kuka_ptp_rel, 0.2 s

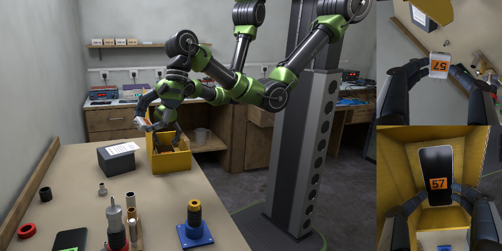R joints -18 14 97 -21 -77 -148, 586 -98 81, -1 1 -100, -96 27 1, 45, tips 0 -32 146, 12 31 147, -12 31 147. L joints -11 37 88 -18 -108 -60, 738 90 249, 53 -39 -76, -17 83 -54, 35, tips 0 26 145, 12 -26 146, -12 -26 146. Torso joints 652. Base. Camera 980 751 485, -47 -81 -34, -86 50 0

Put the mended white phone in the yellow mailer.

R: PTP_REL {A1 0.87, A2 -0.66, A3 4.84, A4 0.96, A5 -2.97, A6 -1.14}
R: GRIP(38.6)
R: SET_thumb({thumb_x 0.0, thumb_y -1.2, thumb_z 0.0})
R: SET_index({index_x 0.0, index_y 2.2, index_z 0.1})
R: SET_middle({middle_x 0.0, middle_y 2.2, middle_z 0.1})
L: PTP_REL {A1 -2.92, A2 -2.99, A3 5.17, A4 -6.00, A5 -1.01, A6 -12.63}
L: GRIP(19.9)
